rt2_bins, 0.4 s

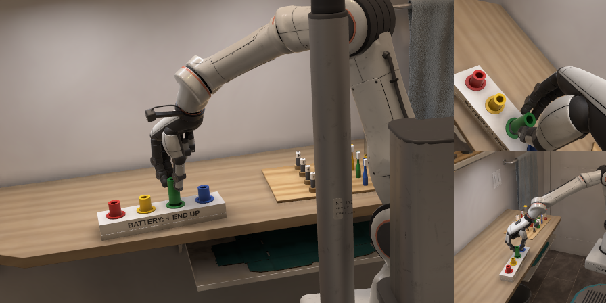R 524 428 103, 0 -1 -100, 87 50 -1, 19, tips 21 47 177, 34 88 177, 9 87 178, -14 61 80, -31 60 72. Camera -913 320 639, 95 -2 -31, -4 -100 -8

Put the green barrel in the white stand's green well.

0 128 128 113 128 128 128 248 128 128 128 128 128 128 128 128 128 128 128 128 128 128 128
